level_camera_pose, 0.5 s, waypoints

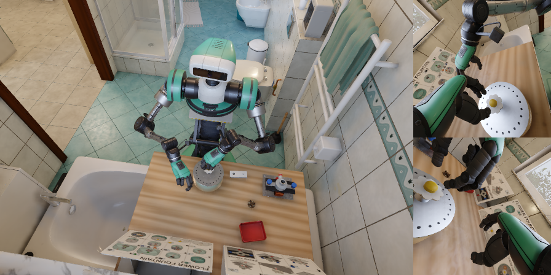R -84 1088 502, -7 94 -33, 67 -21 -72, 60, tips 15 9 124, 24 84 125, 7 84 126, -10 40 66, -22 39 60. L 49 1050 592, 0 100 -1, 90 1 44, 30, tips 15 -25 125, 24 -70 125, 6 -70 126, -10 -40 66, -21 -39 59. Base. Camera 1220, 3 81 59, 100 -3 0
R479772375493594467567479428060t500500500i500500500m500500500r500500500l500500500 L512763398500600499590501544030t500500500i500500500m500500500r500500500l500500500 B500500500

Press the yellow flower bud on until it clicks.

L534752387502599483579509561060t500514500i500485500m500485500r500499500
